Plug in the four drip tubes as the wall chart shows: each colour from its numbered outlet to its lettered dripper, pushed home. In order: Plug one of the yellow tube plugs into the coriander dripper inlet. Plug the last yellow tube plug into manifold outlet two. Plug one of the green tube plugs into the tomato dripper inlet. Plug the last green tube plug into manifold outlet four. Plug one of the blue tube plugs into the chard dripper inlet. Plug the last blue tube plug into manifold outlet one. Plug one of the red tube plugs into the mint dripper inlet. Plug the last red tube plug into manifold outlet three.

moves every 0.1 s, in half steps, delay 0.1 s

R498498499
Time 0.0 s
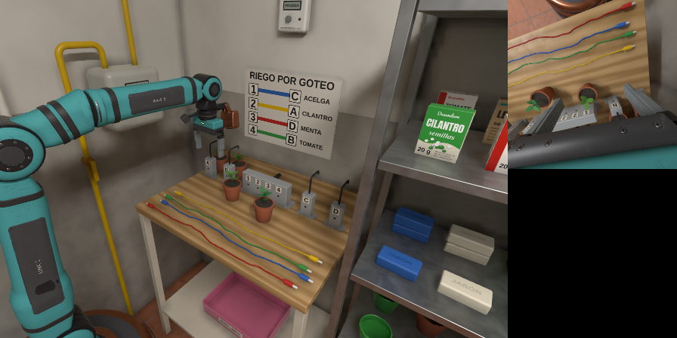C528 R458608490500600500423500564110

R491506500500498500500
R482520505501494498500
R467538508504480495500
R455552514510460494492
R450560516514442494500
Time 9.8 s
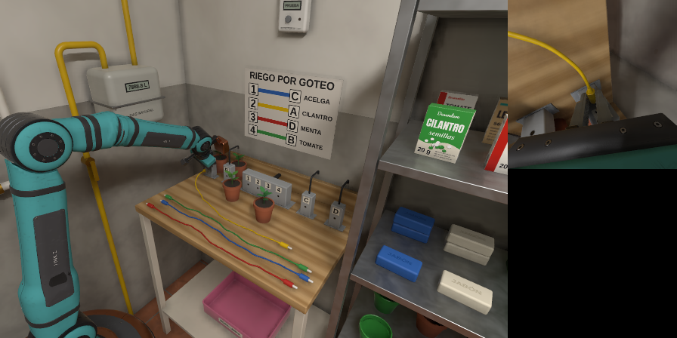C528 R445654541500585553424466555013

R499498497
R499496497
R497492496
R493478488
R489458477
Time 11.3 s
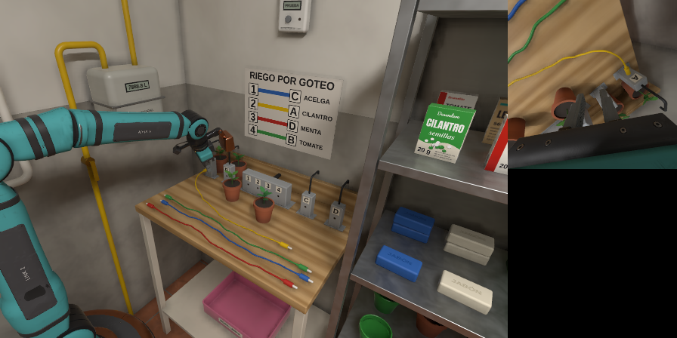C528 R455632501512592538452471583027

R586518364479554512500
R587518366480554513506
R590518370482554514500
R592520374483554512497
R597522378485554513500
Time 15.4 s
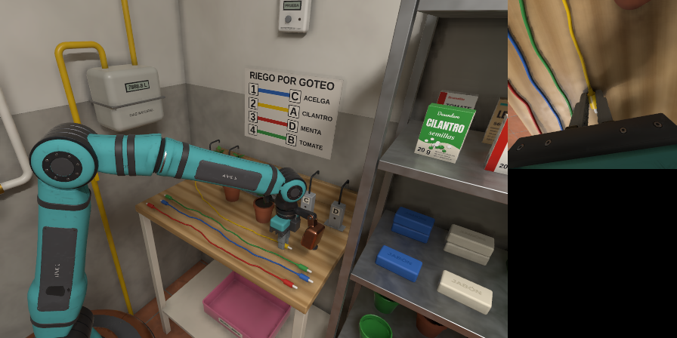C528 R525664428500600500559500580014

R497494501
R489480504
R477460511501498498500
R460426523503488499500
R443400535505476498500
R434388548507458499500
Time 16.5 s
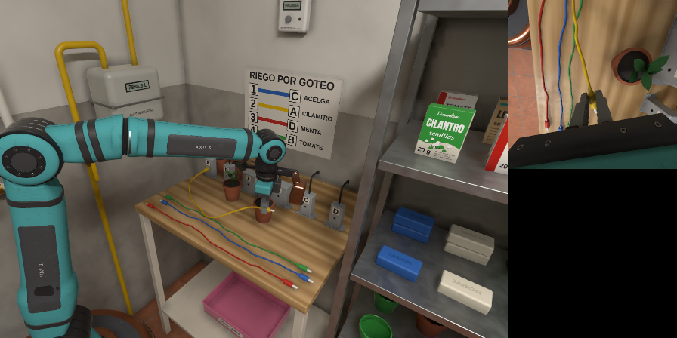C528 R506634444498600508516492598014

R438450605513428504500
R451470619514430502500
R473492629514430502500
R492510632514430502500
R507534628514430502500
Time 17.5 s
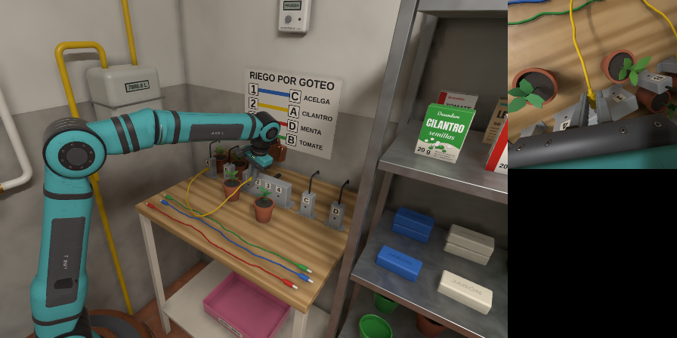C528 R498639490481597516427475563014

R498570523502486501500
R496554513
R497536507
R496524505
hold
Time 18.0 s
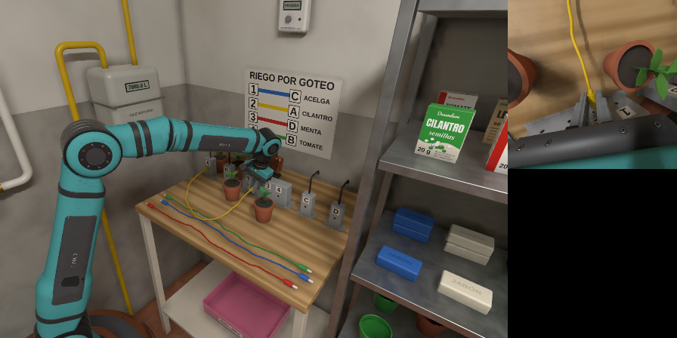C528 R498653495478596515422474557014

hold
R498498499
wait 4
R501498498497500501500
R504498497495498502500
R507498499494498504500
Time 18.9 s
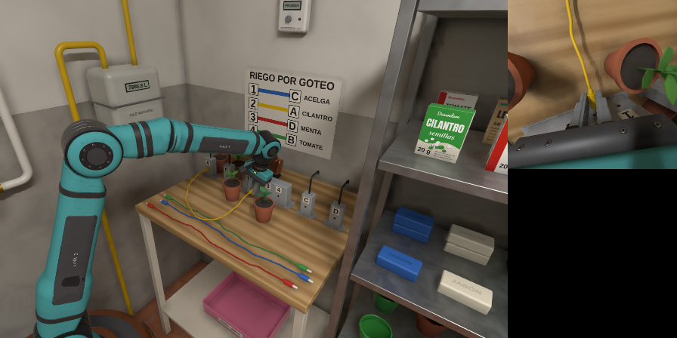C528 R498654495478597515422474557014

R507496503
R507496508
R506496510
R506496512
R506498512
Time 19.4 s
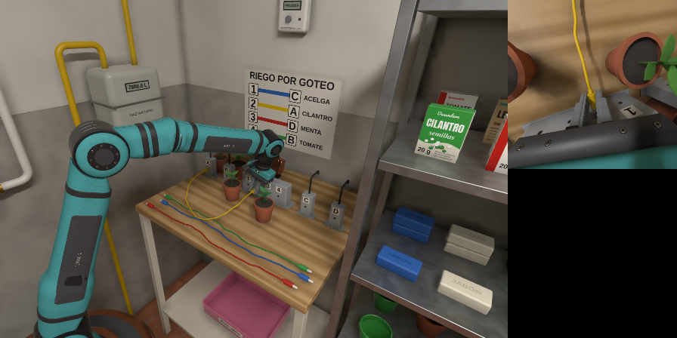C528 R500654496476596512422474557014

R507498512
R507498512
R509498513
R509498513
R509498513
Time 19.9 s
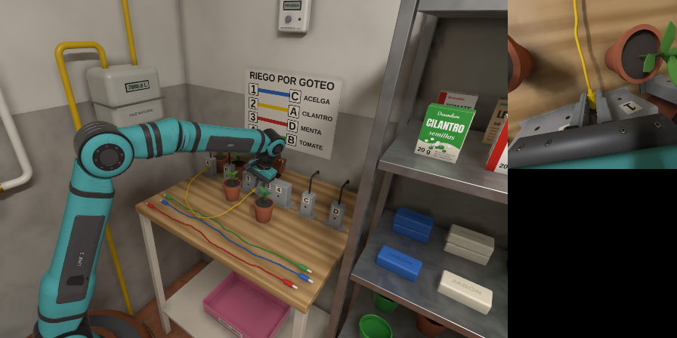C528 R501654498476596512422474557014

R507496512
R498496499501500498500
hold
hold
hold
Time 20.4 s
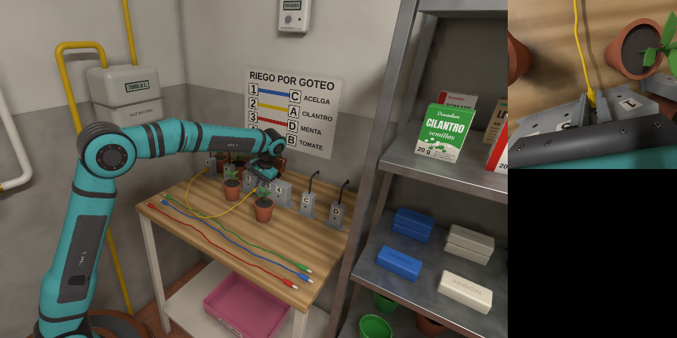C528 R502655499476596512422474557014

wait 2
R495496496
R494496495
hold
R495496493500500500500
hold
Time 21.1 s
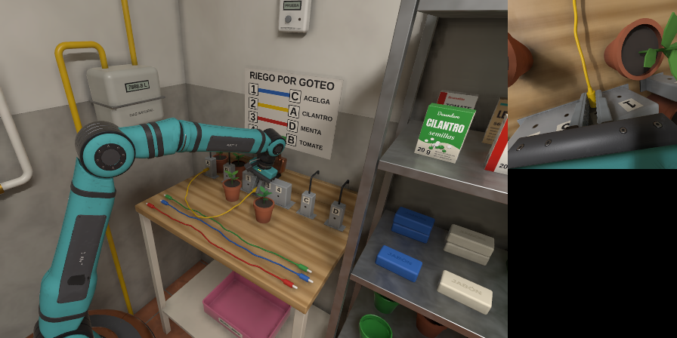C528 R501655498477597512422474557014

hold
hold
R496496498500500500515
R498494499500500500513
R498494499
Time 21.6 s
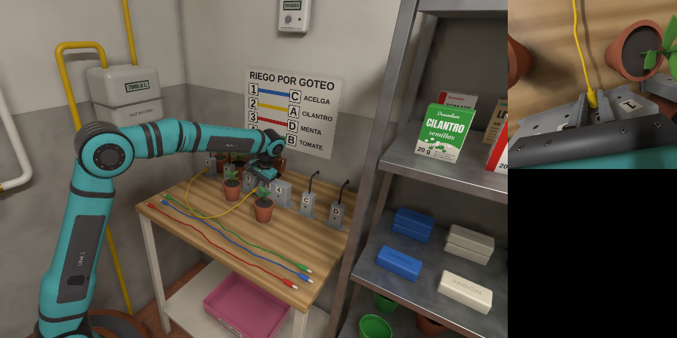C528 R501654498477596513422474557027

R499492497
R496480489
R492460476501496498500
R483430461503488495500
R472408448506478492500
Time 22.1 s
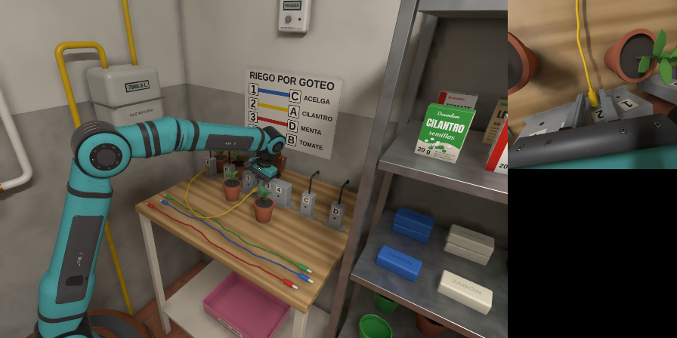C528 R501650496477597512421474556027

R455394445511466486500
R438396448516454481500
R415414459520446481500
R396434472524442483500
R380462486528442484500
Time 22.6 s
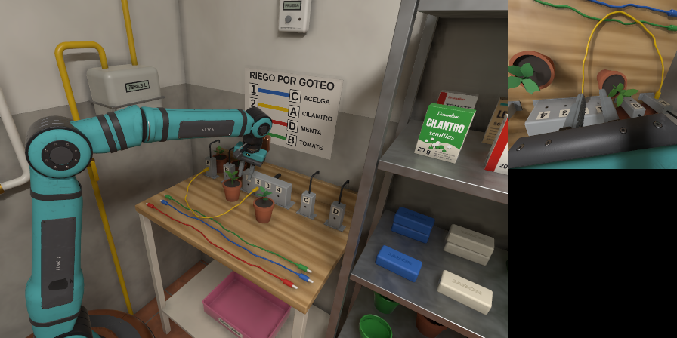C528 R489630485484597517406480527027

R372484498529442485500
R370506508528442489500
R371520513528440493503
R375534520527438495500
R379544521528438498500
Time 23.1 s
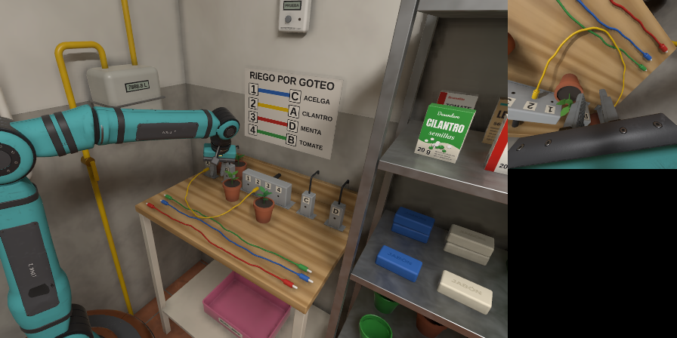C528 R459630486481593531404489474027

R380554522527438500500
R382558523527438504500
R380560522526438506500
R383560521524440510500
R387558518520450510500
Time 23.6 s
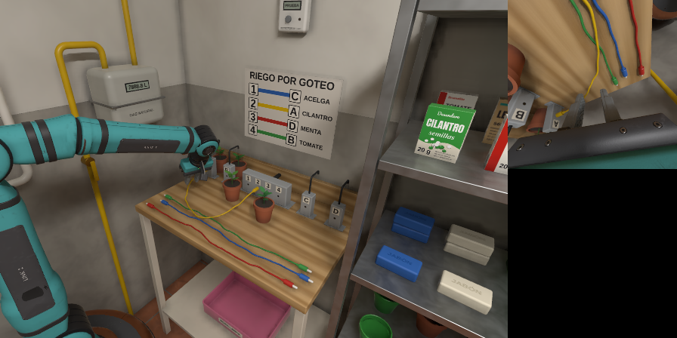C528 R436641490466587536424497436030

R398554517514462509500
R415544515508476506500
R433534510505488504500
R454522507
R471512504501498503500
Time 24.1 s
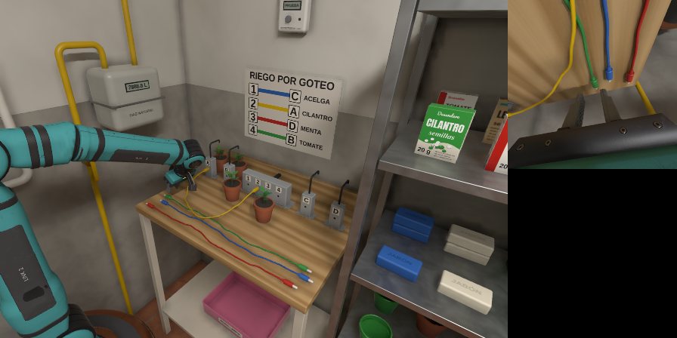C528 R416652494454582534441500420030

R486506502
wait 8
R499498497
hold
hold
R496516500500502500496
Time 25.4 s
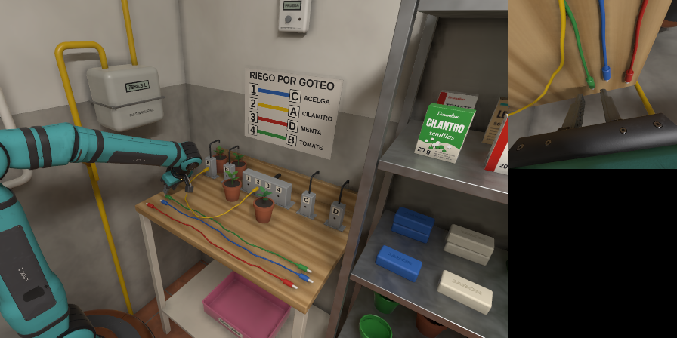C528 R414653494453582534441500419030

R492532503
R488544506
R490542506
R491532505
R494520504
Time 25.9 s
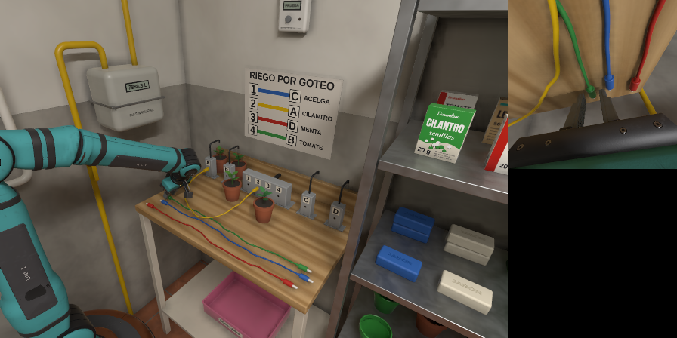C528 R412661495454582534441500420026

R496510500
R498504499501500498474
hold
R498498499
hold
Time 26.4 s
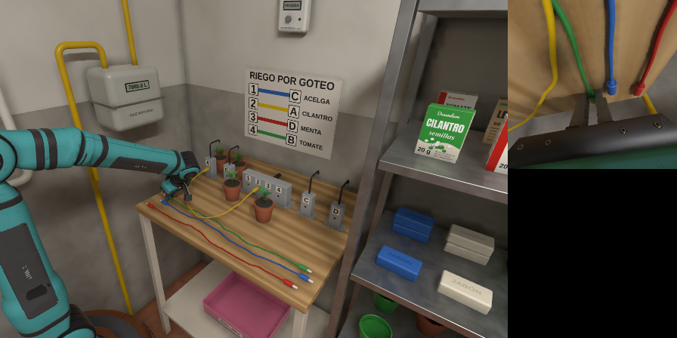C528 R412663496454582534441500420013

R500496500
R505484503500502500500
R514466507501508498500
R530444512504524495500
R542430518509540491500
R553428523511556487500
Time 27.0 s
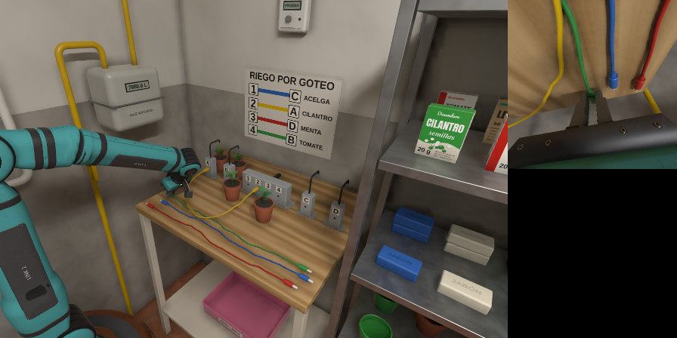C528 R415657497458582539434502425013

R559436529511566483500
R567450530508572479500
R573462533507574477500
R577478533505576476500
R579490534504574478500
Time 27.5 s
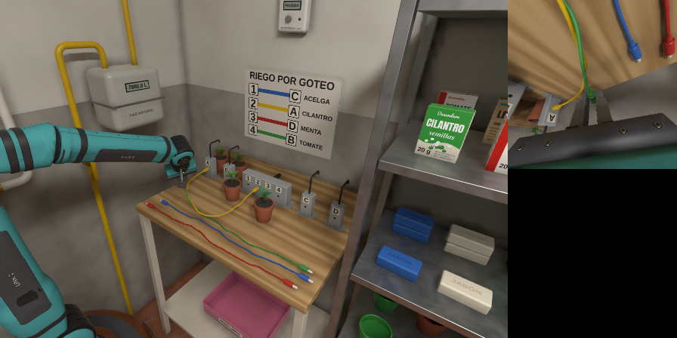C528 R429646504493583556407515466013

R576500532504570478500
R570504529503564479500
R565508527503560479500
R560512527502556481500
R558516526500556482500
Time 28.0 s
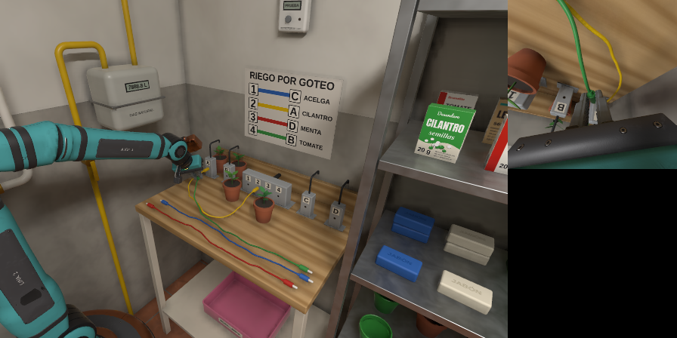C528 R445646510532580551405529514013

R557520525497554483500
R557520525497552483500
R555520524496544485500
R551520523497534488500
R544520519497524492500
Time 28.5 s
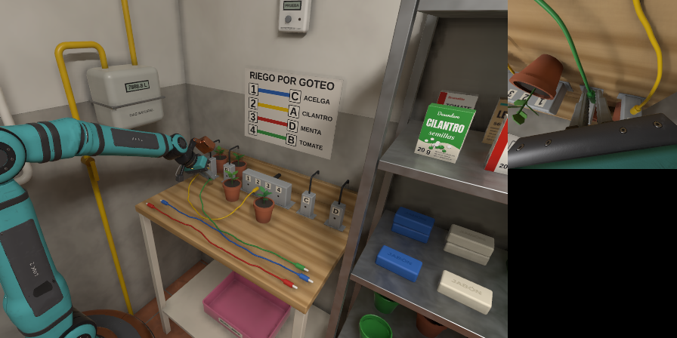C528 R457651516557576532421539547013

R537516516498514495500
R526512510499508497500
R517508506
R508502502
hold
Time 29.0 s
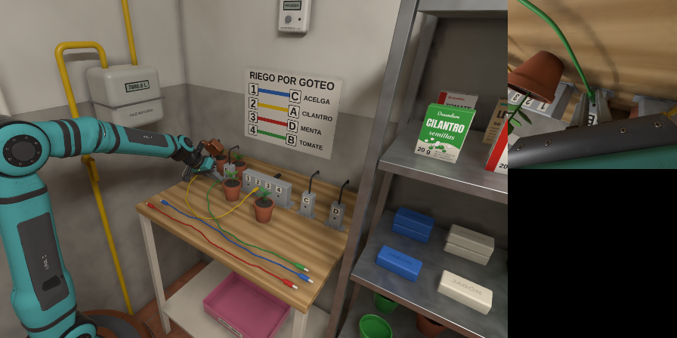C528 R464655519562574526427542553013

hold
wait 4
R501496498
R503492499497500501500
R504490500
R507490503
